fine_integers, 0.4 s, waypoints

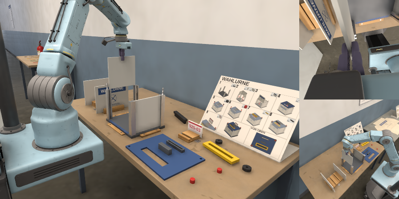R 499 302 1150, 0 1 -100, -1 -100 -1, 5. Camera -97 -738 1297, 58 76 -31, 80 -60 1
49935,30219,115039,-31361,131,-16,507

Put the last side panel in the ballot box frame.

49999,30429,103054,-31415,37,23,0
